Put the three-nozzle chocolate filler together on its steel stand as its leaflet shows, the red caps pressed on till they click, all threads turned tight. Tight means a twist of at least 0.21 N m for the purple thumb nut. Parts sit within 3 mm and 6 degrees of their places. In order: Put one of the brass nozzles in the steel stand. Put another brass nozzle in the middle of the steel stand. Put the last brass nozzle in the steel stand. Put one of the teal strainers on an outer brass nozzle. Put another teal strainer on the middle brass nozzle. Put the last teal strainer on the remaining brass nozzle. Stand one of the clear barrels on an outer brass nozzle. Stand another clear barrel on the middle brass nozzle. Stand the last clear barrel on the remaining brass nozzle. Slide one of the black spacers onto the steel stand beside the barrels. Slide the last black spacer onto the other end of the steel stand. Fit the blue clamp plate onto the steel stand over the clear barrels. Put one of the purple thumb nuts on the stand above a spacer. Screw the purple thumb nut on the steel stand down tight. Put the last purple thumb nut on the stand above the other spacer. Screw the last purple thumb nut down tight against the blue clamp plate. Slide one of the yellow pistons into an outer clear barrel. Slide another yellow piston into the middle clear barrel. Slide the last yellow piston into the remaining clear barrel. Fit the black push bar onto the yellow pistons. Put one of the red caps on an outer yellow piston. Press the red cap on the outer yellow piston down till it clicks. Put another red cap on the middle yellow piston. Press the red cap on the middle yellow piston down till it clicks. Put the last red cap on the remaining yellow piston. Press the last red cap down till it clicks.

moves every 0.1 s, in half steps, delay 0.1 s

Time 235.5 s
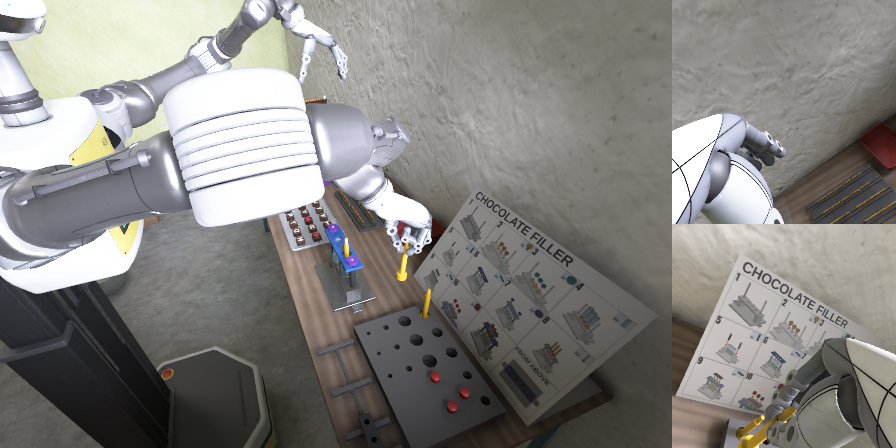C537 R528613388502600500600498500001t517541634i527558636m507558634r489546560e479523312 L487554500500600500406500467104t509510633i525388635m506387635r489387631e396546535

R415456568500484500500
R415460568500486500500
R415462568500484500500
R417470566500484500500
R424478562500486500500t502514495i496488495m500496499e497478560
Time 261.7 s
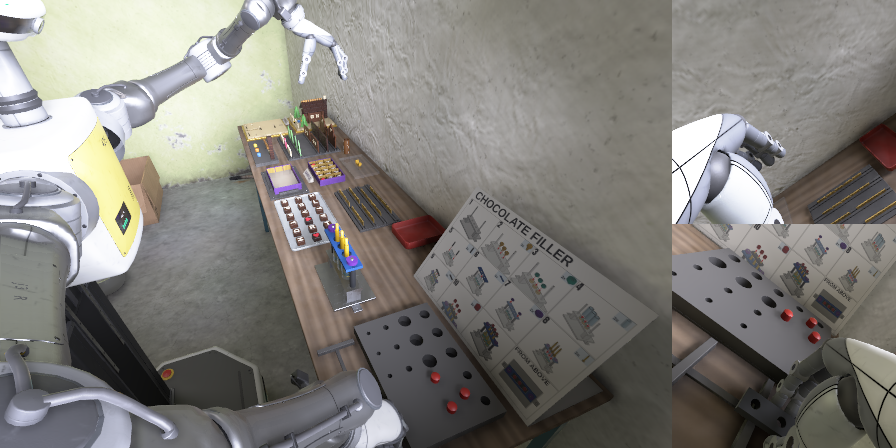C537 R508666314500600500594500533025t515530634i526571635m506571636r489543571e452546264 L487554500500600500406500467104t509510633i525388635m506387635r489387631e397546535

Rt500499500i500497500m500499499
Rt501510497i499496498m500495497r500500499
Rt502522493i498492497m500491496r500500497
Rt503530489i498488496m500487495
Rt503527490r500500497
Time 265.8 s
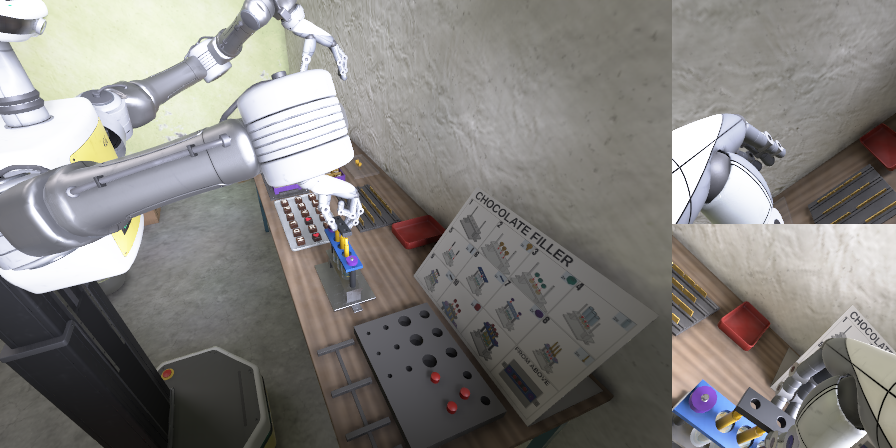C537 R496620416505599487594500534018t516533634i526568635m507567635r489547560e485529337 L487554500500600500406500467104t509510633i525388635m506387635r489387631e396546535

Rt501526490
Rt501526490
R499500498499500498500t501526490
R497500499t501526490
R496502501499500498500t501526490
R496502501501500497500t501526490
R496504498t501526490
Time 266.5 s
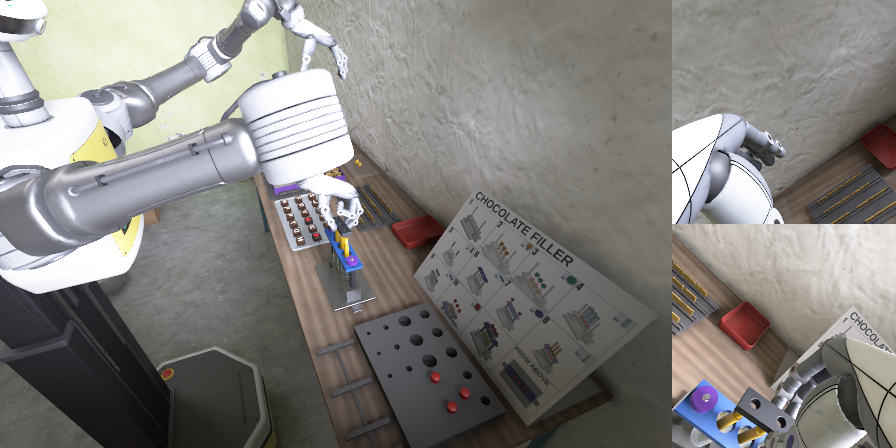C537 R496620417506599486594499534018t516533634i526568635m507567635r489547560e485530338 L487554500500600500406500467104t509510633i525388635m506387635r489387631e396546535

R498506497499500498500t501526490
R501506497t501526490
R502504499t500526490
R501504497t500526490
R498504497t500526490
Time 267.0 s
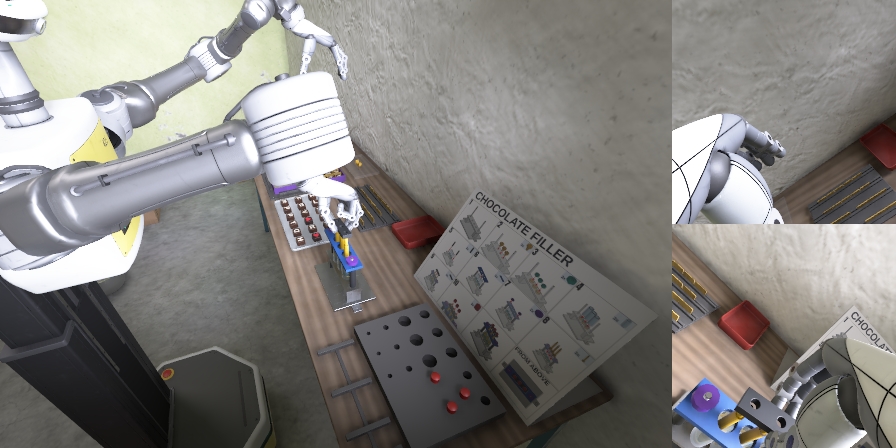C537 R496622417507599486594499534018t516533634i526568635m507567635r489547560e486530340 L487554500500600500406500467104t509510633i525388635m506387635r489387631e396546535

R498504497t500526490
R499504498t500526490
R499504498t500526490
R498504497503500501500t500526490
R498506494508500502500t500526490
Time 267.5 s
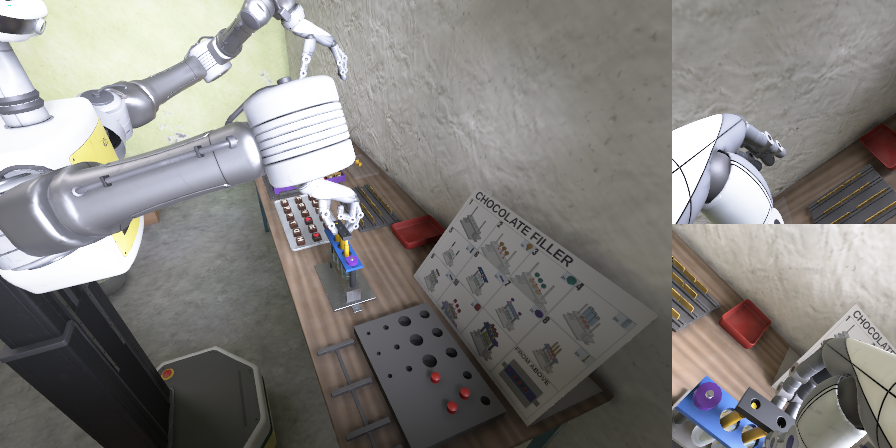C537 R496624417507599486594499534018t516533634i526568635m507567635r489547560e486531340 L487554500500600500406500467104t509510633i525388635m506387635r489387631e396546535

R500508493513500505500t500526490
R502512492517500508500t500526490
R502512492519500506500t500526490
R498512494t500526490
R498508497506500501500t500526490
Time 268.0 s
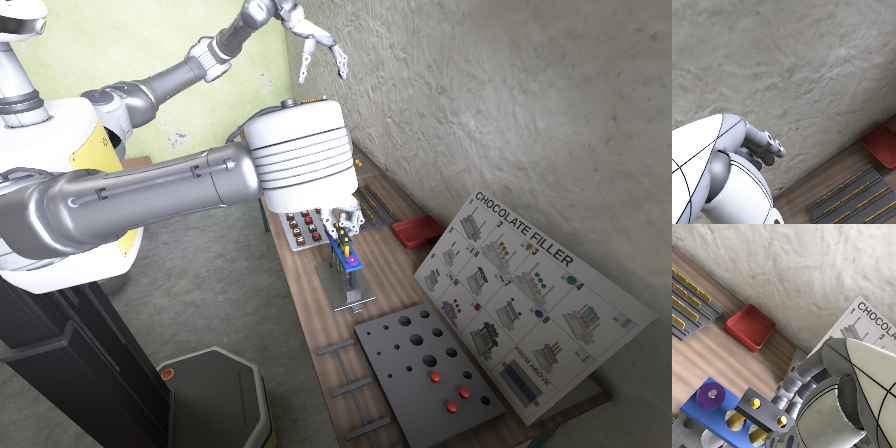C537 R496626416503600497594499534018t516533634i526568635m507567635r489547560e487535333 L487554500500600500406500467104t509510633i525388635m506387635r489387631e396546535

R497506499t500526490
Rt500526490
Rt500526490
Rt500526490
Rt500525490
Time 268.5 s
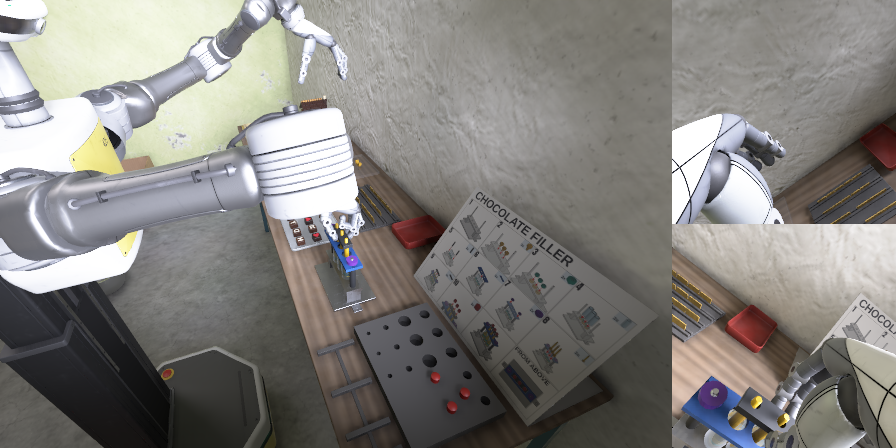C537 R496628416502600499594498534018t516533634i526568635m507567635r489547560e487536332 L487554500500600500406500467104t509510633i525388635m506387635r489387631e396546535

Rt499516495i499492497m500492496
Rt500503500i500499500m500499500
Rt500499500i500501500m500501500
hold
Ri500501500m500501500
Rt500500499i500501500m500501500
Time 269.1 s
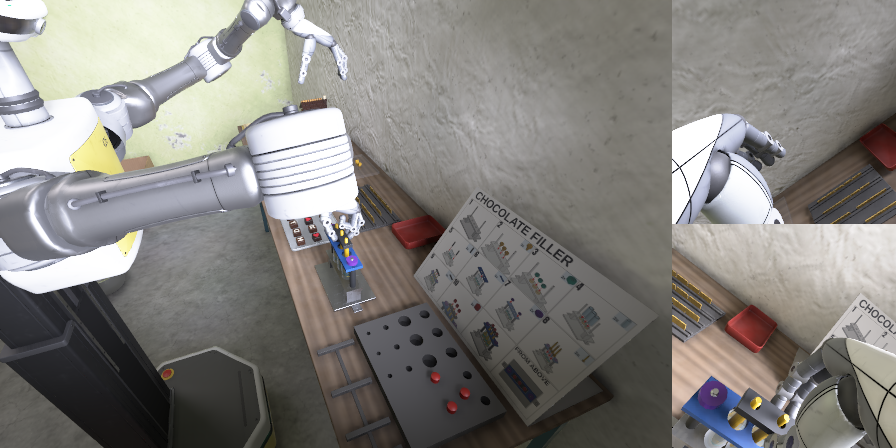C537 R496628416502600499594498534022t515531634i526569635m507569636r489547560e487536332 L487554500500600500406500467104t509510633i525388635m506387635r489387631e396546535

Rt500497500i500504500m500504500
Rt499495500i500506500m500506500r500498504
Ri500504500m500505500r500499505
Rt500498501m500502500r500499506
R499490498r500499506
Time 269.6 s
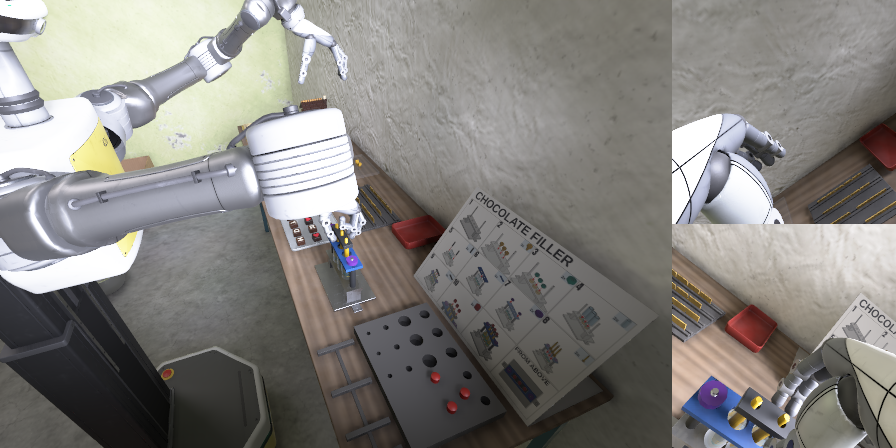C537 R496628416502600499594498534032t515527634i526575635m507575636r489546563e487536332 L487554500500600500406500467104t509510633i525388635m506387635r489387631e397546535

R499474496
R505462487r500498504
R514460471
R528468452500502500500r500499502
R541480428500504500500
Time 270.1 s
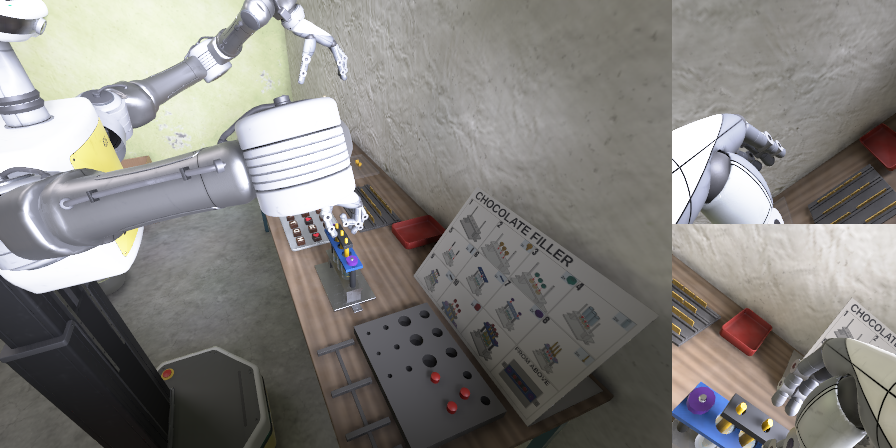C537 R498622414502600499594498534032t515526635i526575635m507575636r489544570e485533327 L487554501500600500406500467104t509510633i525388635m506387635r489387631e396546535

R553494411501504502500t500502500i500498500m500498500e480494417
R557506406501504502500
R558514404500504500500i500499500
R557522406500504500500
R555528407500504500500
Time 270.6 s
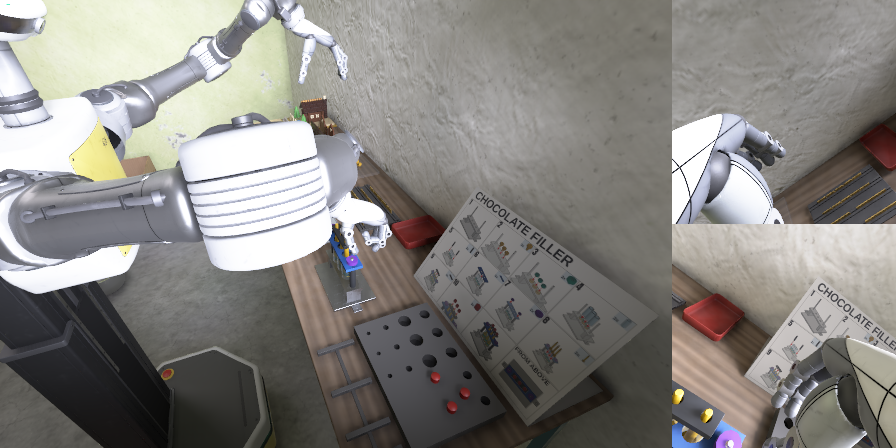C537 R510621393502600500595499531029t515528635i526573635m507573636r489543571e480531307 L487554500500600500406500467104t509510633i525388635m506387635r489387631e396546535

R554532409500504500500
R553536411500504500500
R553538411500504500500
R554540412500504500500e485516467
R551544415500504500500
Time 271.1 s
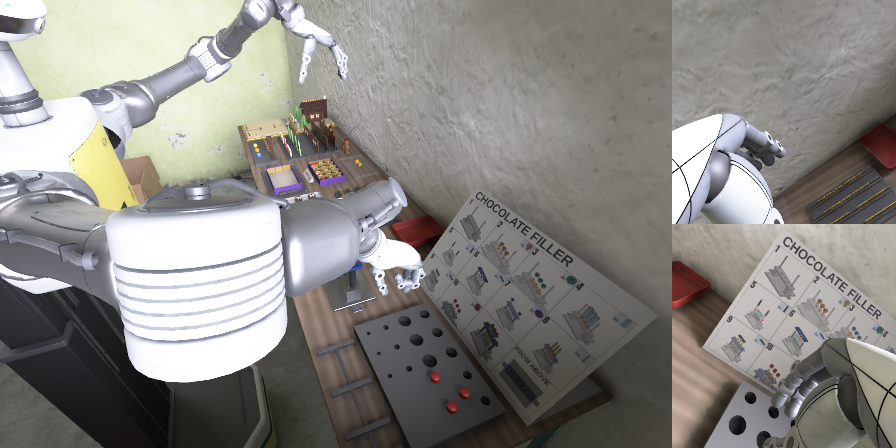C537 R525630369501600500596499528029t515528635i526573635m507573636r489543571e473537290 L487554500500600500406500467104t509510633i525388635m506387635r489387631e396546535

R550550417500504500500
R547556420500504500500
R545560423500504500500
R540564434500504500500
R529562451
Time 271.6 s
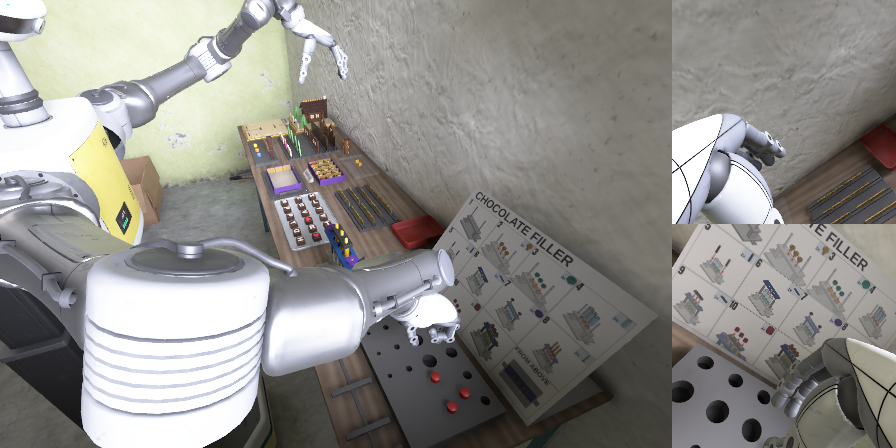C537 R536642350500600500597500525029t515528635i526573635m507573636r489543571e471543284 L487554500500600500406500467104t509510633i525388635m506387635r489387631e396546535

R517552472
R507538485
R499518496
hold
hold
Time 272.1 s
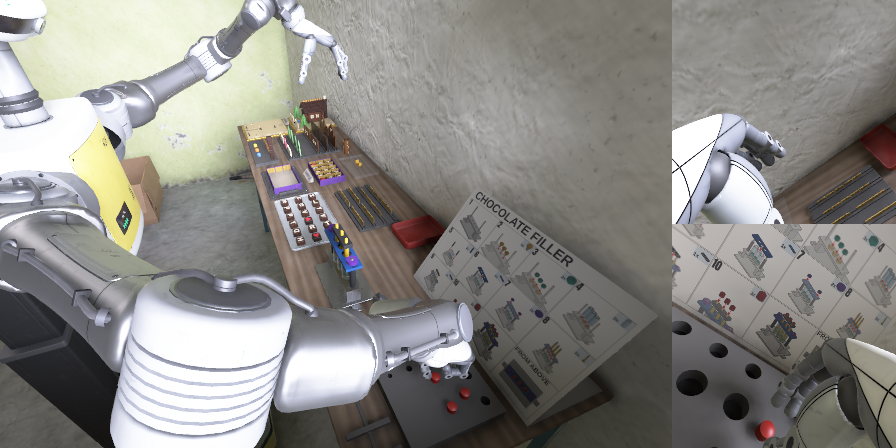C537 R542656341499600500597501524029t515528635i526573635m507573636r489543571e472549285 L487554500500600500406500467104t509510633i525388635m506387635r489387631e396546535

hold
hold
R498498504
hold
hold
hold
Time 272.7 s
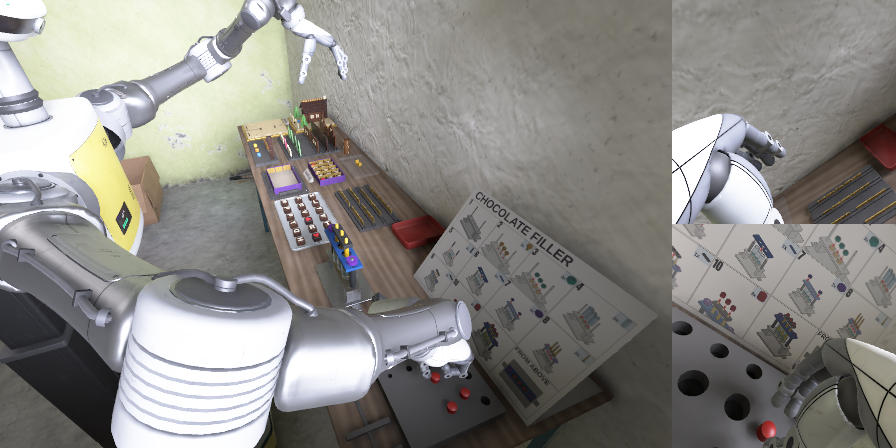C537 R542656341500600500597500524029t515528635i526573635m507573636r489543571e472550285 L487554500500600500406500467104t509510633i525388635m506387635r489387631e396546535

R496504501
R497512502
R498518501
R498520501
R497518499
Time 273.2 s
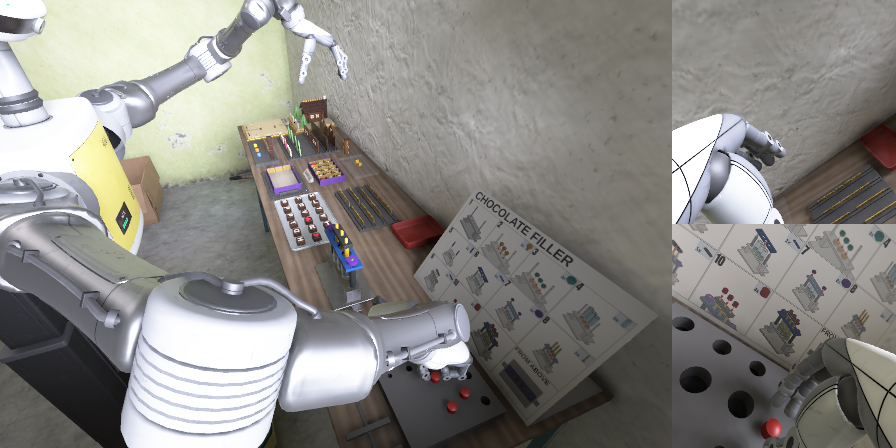C537 R542658341500600500597500524029t515528635i526573635m507573636r489543571e473551286 L487554500500600500406500467104t509510633i525388635m506387635r489387631e396546535

R496512501
hold
hold
hold
Rt501504500i500496500m500496500
Rt501506500i500495500m500494500
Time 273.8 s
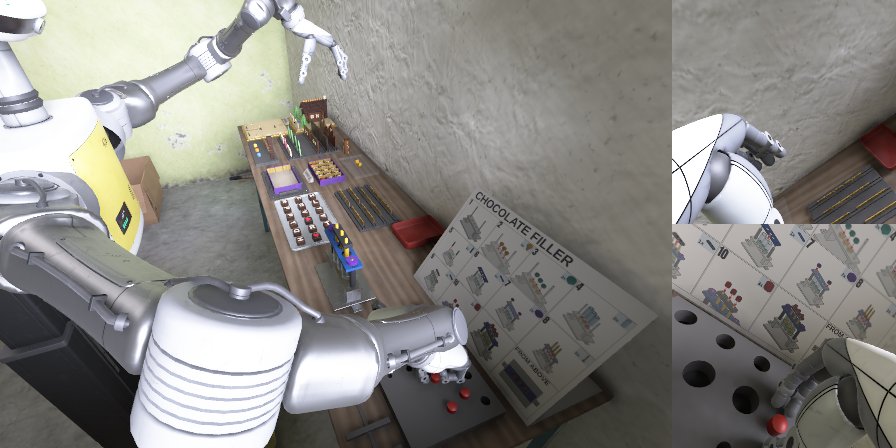C537 R542661341500600500597500524029t515528635i526573635m507573636r489543571e474553286 L487554500500600500406500467104t509510633i525388635m506387635r489387631e396546535

Ri500495500
Rt501505500i500494500m500494500
Rt501505500i500495500m500494500
Rt501505500i500494500m500494500
Rt500501500i500494500m500499500
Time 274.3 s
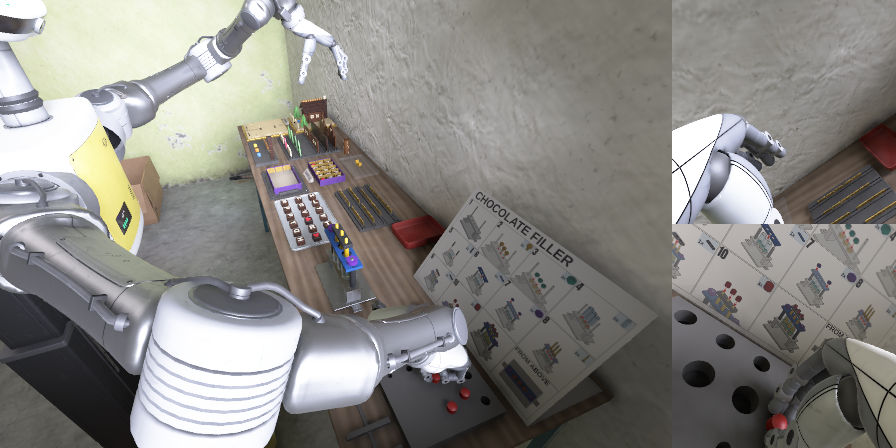C537 R542661341500600500597500524013t516536635i526565636m507564636r489543571e474553286 L487554500500600500406500467104t509510633i525388635m506387635r489387631e396546535

Rt500500499i500496500m500500499
Rt501509497i499497498m500495497r500500499
Rt502515496i498496498m500492497r500500497
Rt502514496m500493498
Rt501514496i499495498r500500497
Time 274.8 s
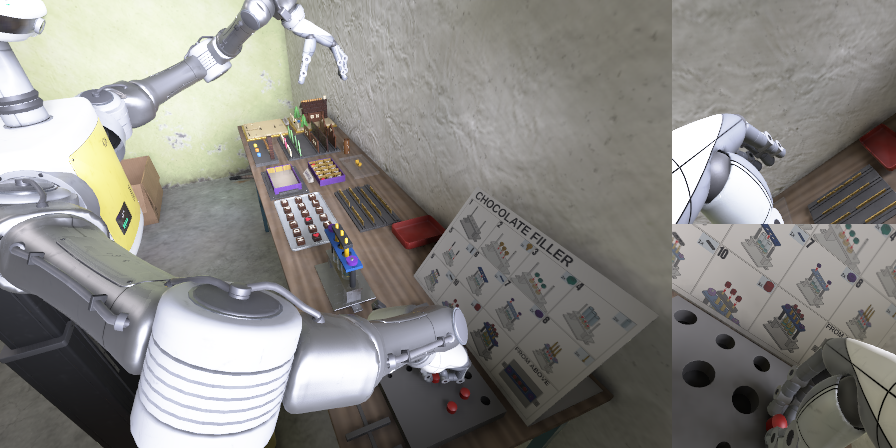C537 R542661341500600500597500524010t516537634i526563636m507563636r489543570e474553286 L487554500500600500406500467104t509510633i525388635m506387635r489387631e396546535

R493488507t501513496i499494498m499493497r500500497
R483472521t501513496r500500497e502482506
R471454542500502500500t501513496r500500497
R456442564t501513496r500501497
R447436578t501514496m500492497r500501497
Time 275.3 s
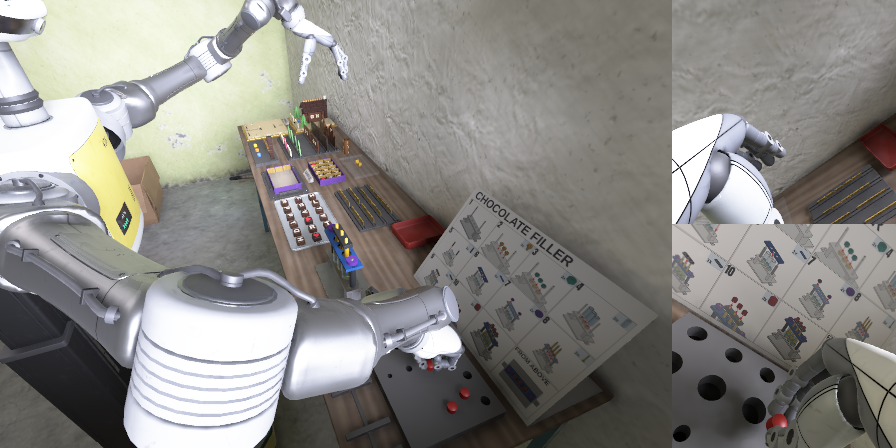C537 R538655347500600500597500523009t516537634i526563635m506563636r489543565e473550286 L487554500500600500406500467104t509510633i525388635m506387635r489387631e396546535

R441434584t501515495i498493497m500492496r500501497
R439436585500500500500t501517494i498492497m500491496
R442438586t501518494m500490496r500501498
R442440586t501518494e521472549
R441440587t501518494r500502499
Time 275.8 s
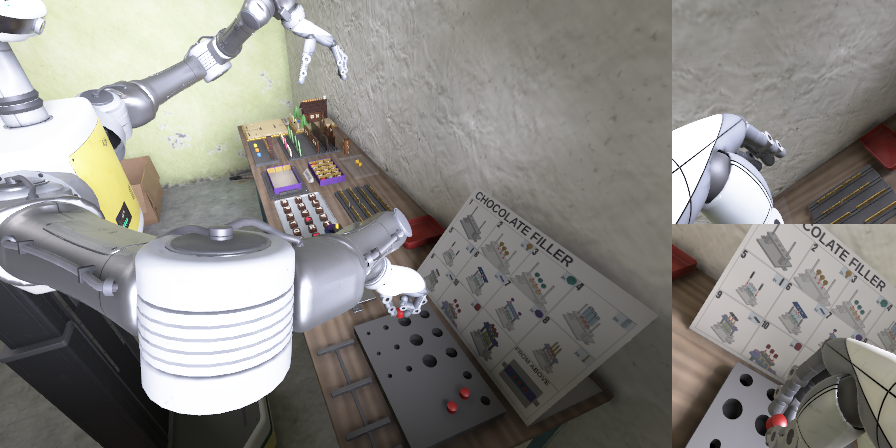C537 R525639368501600500597499523009t516538634i526563635m507563636r489545561e475543290 L487554500500600500406500467104t509510633i525388635m506387635r489387631e397546535

R439440588t501518494m499490495
R441442587500502500500t501518494
R441444587t501518494
R439444588t501518494
R441448584t501518494
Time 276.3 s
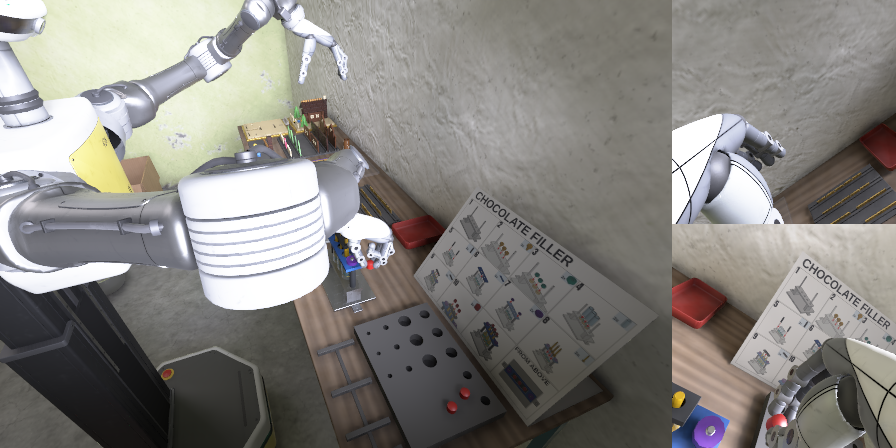C537 R510624391501600500598499522009t516538634i526563635m507563636r489547560e480536304 L487554500500600500406500467104t509510633i525388635m506387635r489387631e396546535

R445454579t501518494e515476579
R453466566t501518494
R465480548t501518494
R478492527t501518494
Rt501516495i499493498m499491496
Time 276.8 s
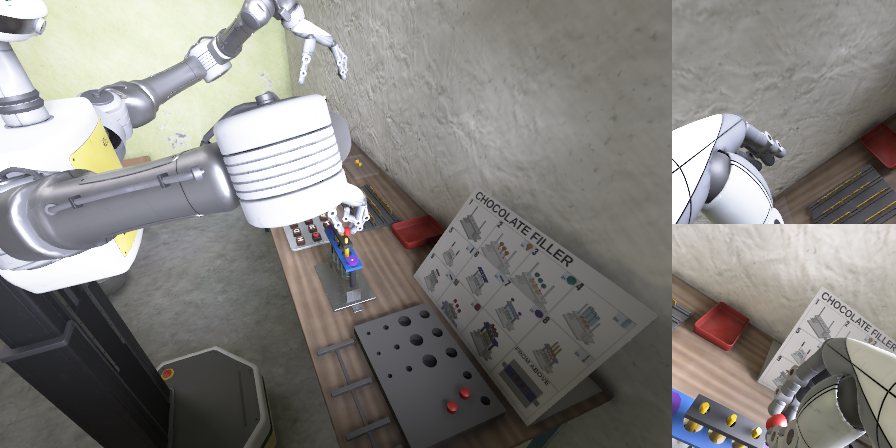C537 R499616408501600500598499522009t516538634i526563635m507563636r489547560e484531321 L486554501500600500406500467104t509510633i525388635m506387635r489387631e397546535

R497498499501502502500t500512496i499495498m499493497
R501498497t500512496
R499498498500500500500t500512496m500493497
R499504498t500513497
R499512498497500499500t500513497
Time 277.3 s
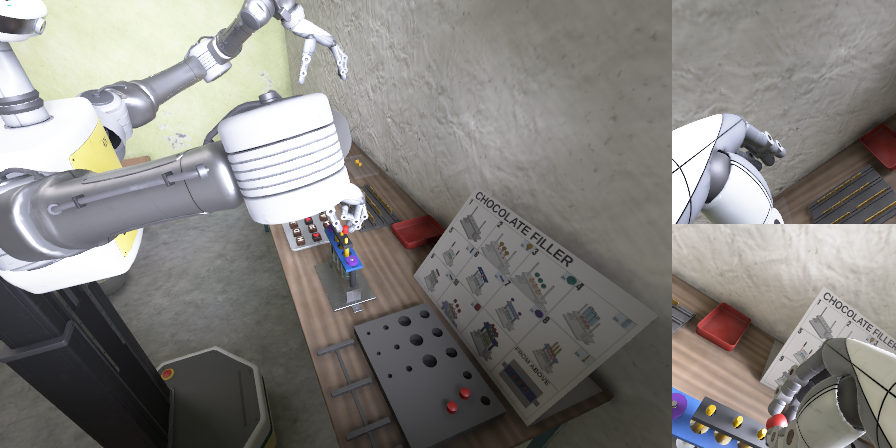C537 R498616409500600500598500521009t516537634i526563635m506563636r489547560e484531323 L487554500500600500406500467104t509510633i525388635m506387635r489387631e396546535

R499518498t500513496
R500518500497500499500t500513496
R499516498t500513496
R499514498t500513496
R496514498t500513496
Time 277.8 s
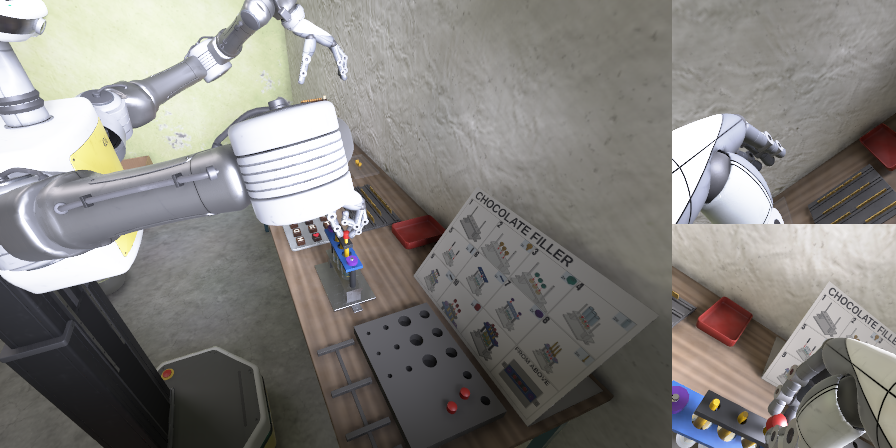C537 R499620409500600498598500521009t516537635i526563635m506563636r489547560e485533325 L487554500500600500406500467104t509510633i525388635m506387635r489387631e396546535

R497512499t500513496
R499508498t500513496i499495499
R499502498t500513496
Rt500514495m500492496
Rt500515495i499494498
Rt500517494i498493497m500491495
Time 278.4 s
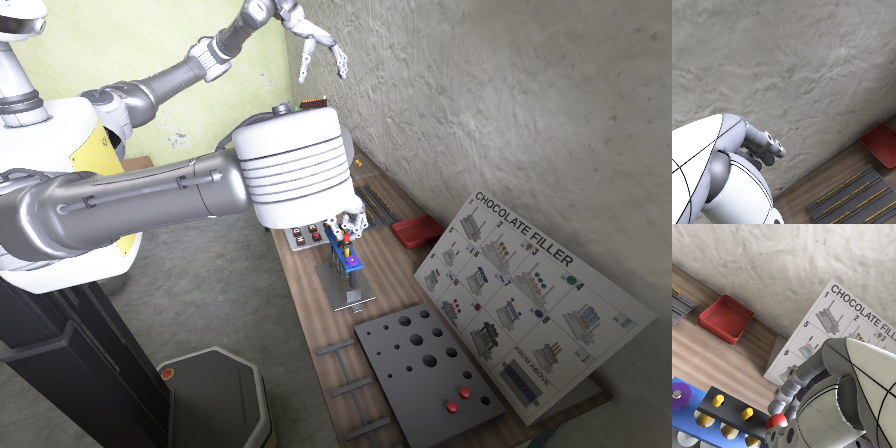C537 R499622409500600498598500521009t516537634i526563635m507563635r489547560e486534326 L487554500500600500406500467104t509510633i525388635m506387635r489387631e396546535

Rt500509498i499496499m500495498
Rt500500501i500501500m500500501
Rt500499500m500501500
Ri500501500
Rt500500499i500501500m500501499
Rt500499500i500502500m500501500
Rt499495499i500506500m500505500
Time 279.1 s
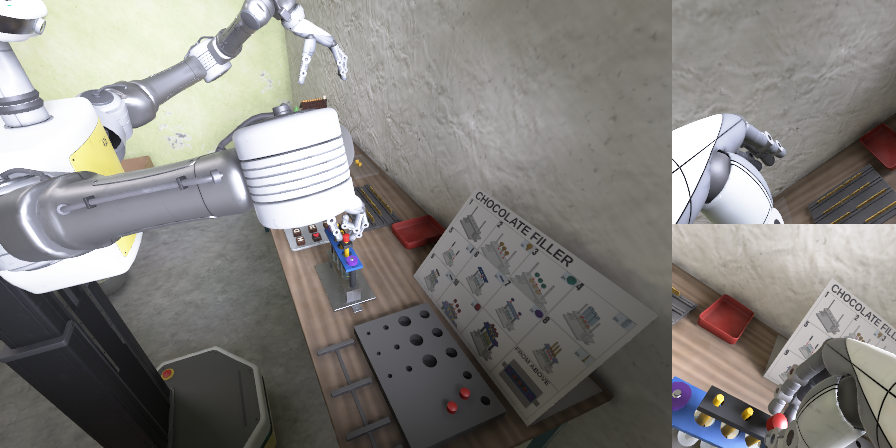C537 R499622409500600498598500521013t516535635i526564636m507564635r489547560e486534326 L487554500500600500406500467104t509510633i525388635m506387635r489387631e397546535

Rt499494499i500506500m500507500r500498505
Rt499496500i500504500m500505500r500497507
Rt500499500m500502500r500497507
R499496498t500501500m500499500r500499506
R499490498
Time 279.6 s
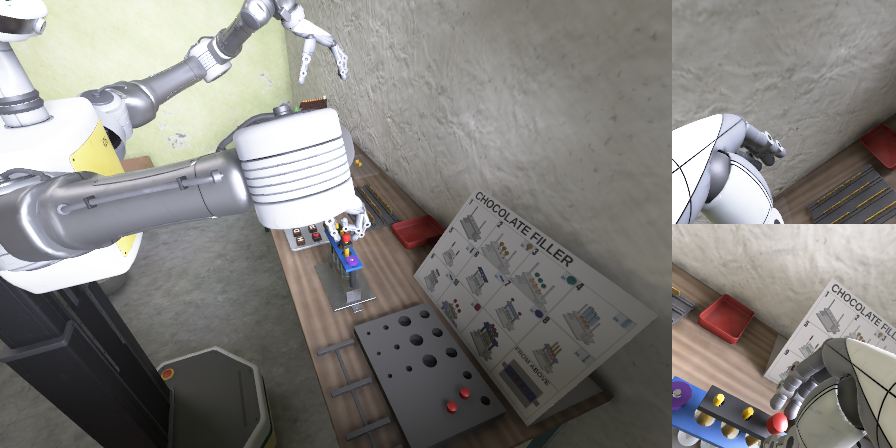C537 R499622409500600498598500521024t515530634i526570635m507571635r489543568e486535326 L487554500500600500406500467104t509510633i525388635m506387635r489387631e396546535

R499486498t500501500r500500503
R496482498503500501500
R498484497
R498486497503500501500
R499492498
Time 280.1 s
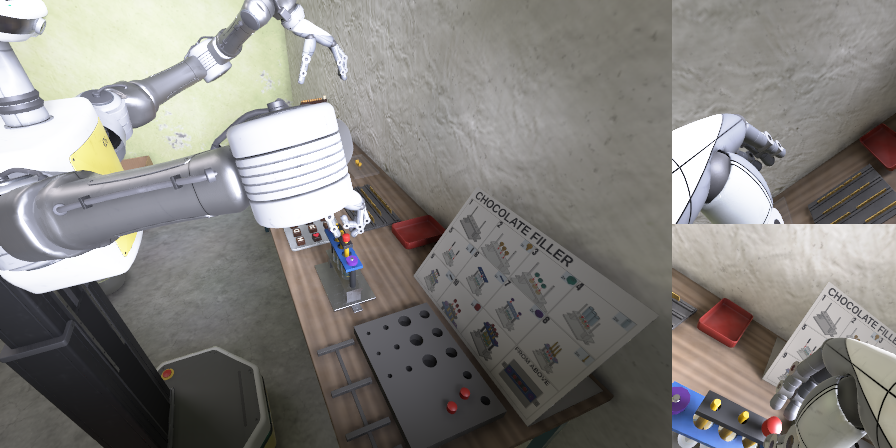C537 R499619409500600499598500521022t515531634i526570635m507570635r489543571e485533324 L487554500500600500406500467104t509510633i525388635m506387635r489387631e396546535

hold
hold
Rt500501500i499498500m500498500
Rt501505500i499495500m500495500
Ri500495500
Rt501504500i500495500m500495500
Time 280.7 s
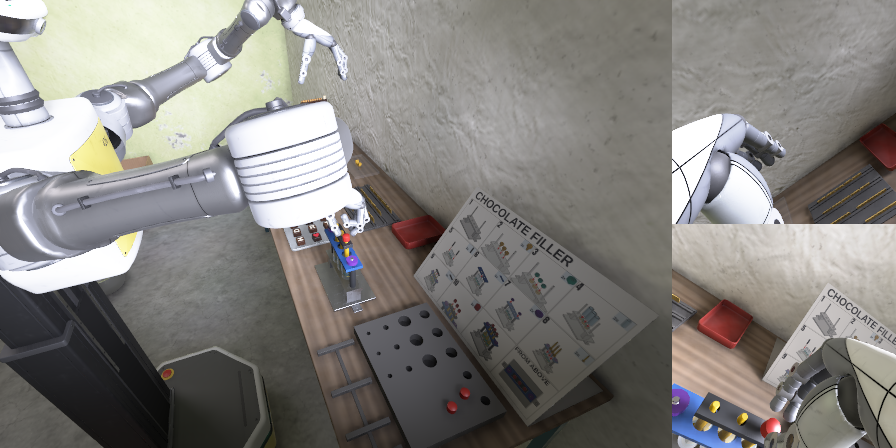C537 R499619409500600500598500521017t516534634i525567636m507566635r489543571e485533324 L487554500500600500406500467104t509510633i525388635m506387635r489387631e396546535

Rt501504500i500495500m500495500
Rt501504500i500496500
Rt500499500i500499500m500499500
Rt501509497i499495498m500495498r500500499
Rt500501500i500499500m500499500r501500500
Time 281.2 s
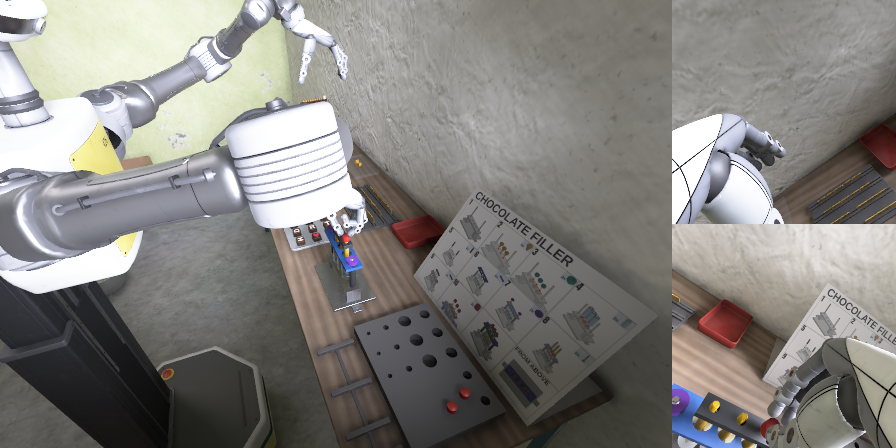C537 R499619409500600500598500521006t517539634i526562636m507561635r489543571e485533324 L487554500500600500406500467104t509510633i525388635m506387635r489387631e396546535

R499504498t500505499i500497499m500498499r500500499
R499510498t501512496i499494498m499495497r500501498
R498514497t502523490i498488495m499489494r500500497
R498516497t499496501i500503501m500502501r500500501
R498520497t499499501i499500500m501503502r500500501
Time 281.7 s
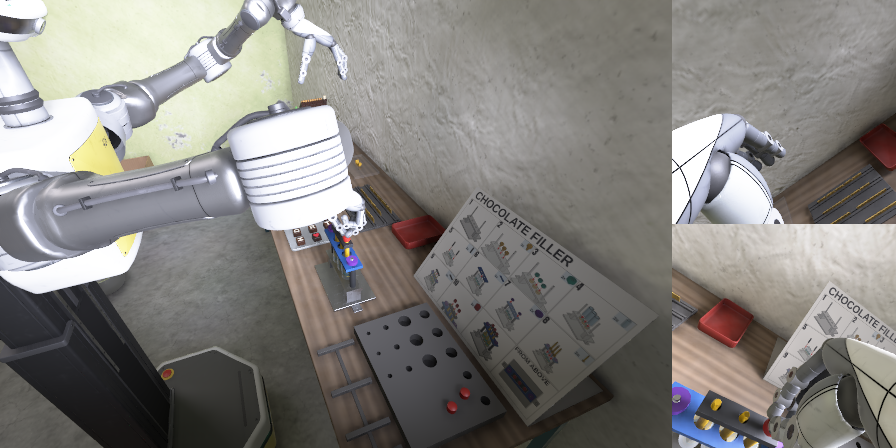C537 R499620409500600500598500521000t518547632i525558634m506554632r489544569e485534324 L487554500500600500406500467104t509510633i525388635m506387635r489387631e396546535

R498522494t499498501r500500499
R500528493t499500500i500499500r500500497
R502532492t499500500r500500497
R502538492t499500500r500501497
R502540492t499501500
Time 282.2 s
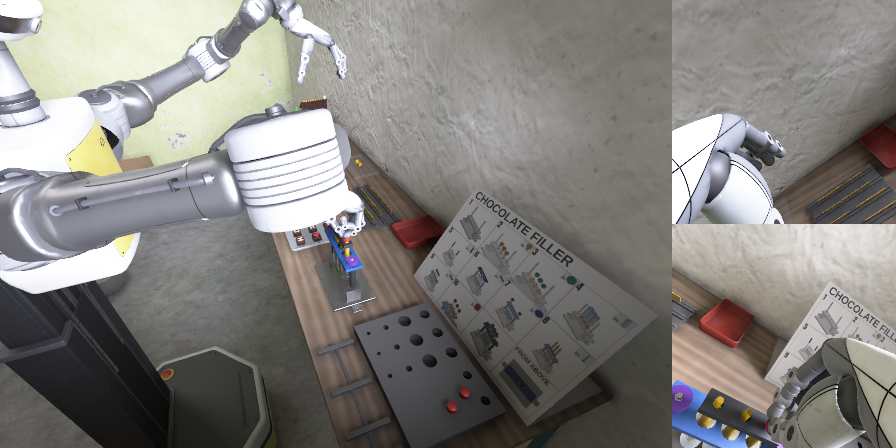C537 R498621409501600500598499521000t518545632i526558634m506552630r489544567e486535324 L486554500500600500406500467104t509510633i525388635m506387635r489387631e397546535

R502540492t499501500
Rt499501500
Rt499501500
Rt499501500
Rt499501500r500500501
R502532492t499501500
R501522494t499501500
R501512494t499501500
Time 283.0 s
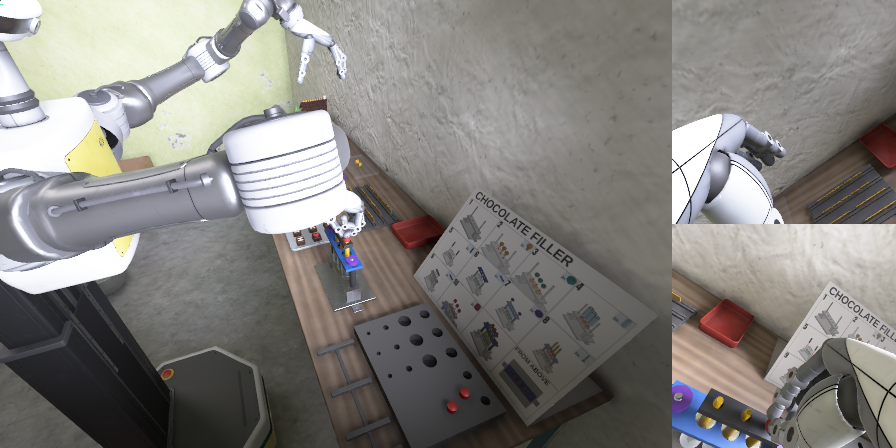C537 R498621409501600501598499521000t518545632i526557634m506552630r489545566e486535324 L486554500500600500406500467104t509510633i525388635m506387635r489387631e397546535

R499502496t499501500
R498498497t499497501i500503500m500508504r500499501
R496496498t498490502i501508501m500514505r500499503
R496496498t497486502i501511500m501517504r500499505
R498492497t498488502i500510501m501515504
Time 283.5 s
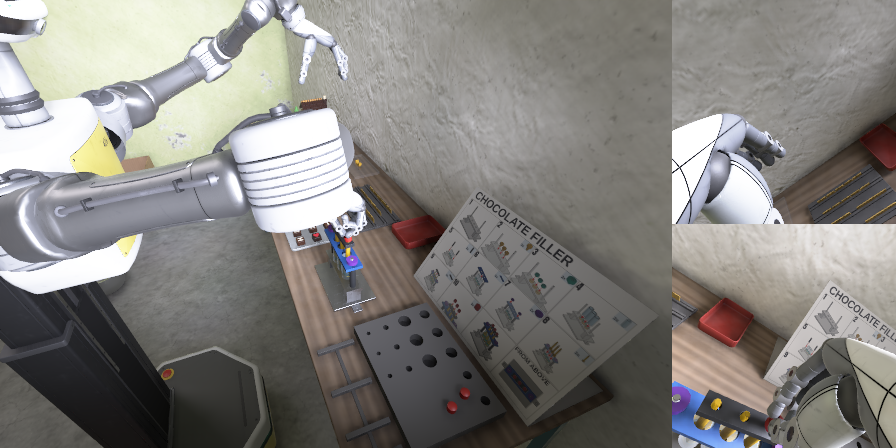C537 R499620409500600500598500521000t517543633i526562635m506556632r489544567e485534324 L487554500500600500406500467104t509510633i525388635m506387635r489387631e397546535

R498480497i499506500m501512503
R499468498i498503500m500509502e494480499
R497474499t500499500i499500500m500501500
Ri500499500
R498498497m500497499
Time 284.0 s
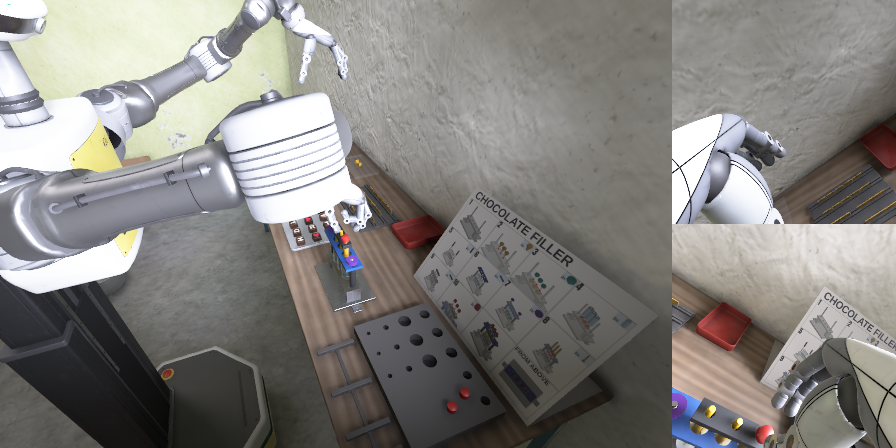C537 R499615409500600500598500521026t515531635i525572636m507574636r489543571e484530323 L487554500500600500406500467104t509510633i525388635m506387635r489387631e396546535

hold
R499500498501500497500t500498500i500501500m500501500
R493506497501500487500m500501500
R488512496500500476500
R483516497501500470500
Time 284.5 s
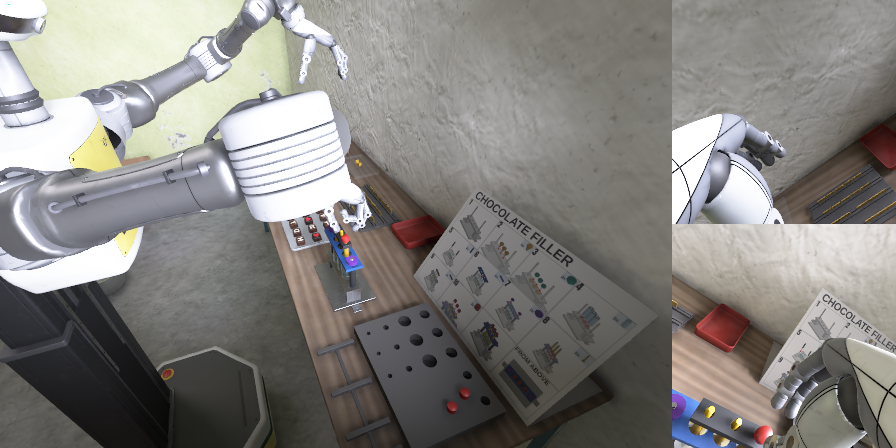C537 R499616409503600500598497521026t515530634i526572636m507572635r489543571e484530324 L487554500500600500406500467104t509510633i525388635m506387635r489387631e396546535

R483516497501500470500
R489516498501500477500
R493518497500500483500
R499520498
R502520499
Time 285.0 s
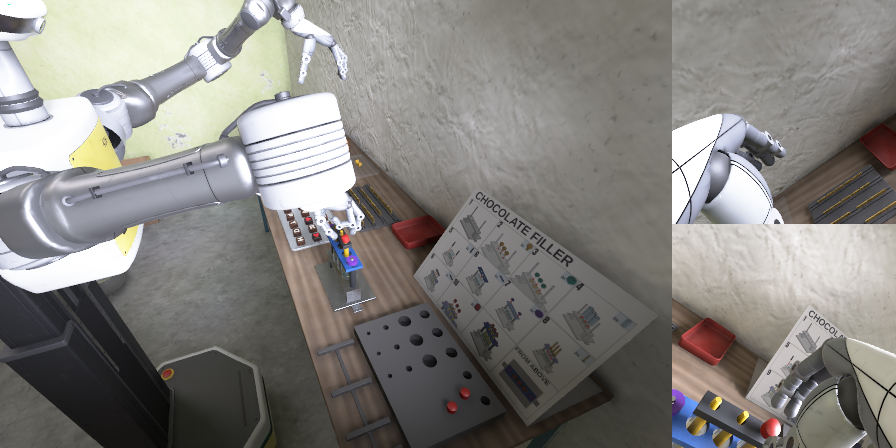C537 R497620408525597501595476521027t515529634i526572636m507572635r489543571e486533332 L487554501500600500406500467104t509510633i525388635m506387635r489387631e396546535

R502512499
hold
hold
Rt501504500i500496500m500497500
Rt501506500i500494500m500495500
Ri500494500m500495500
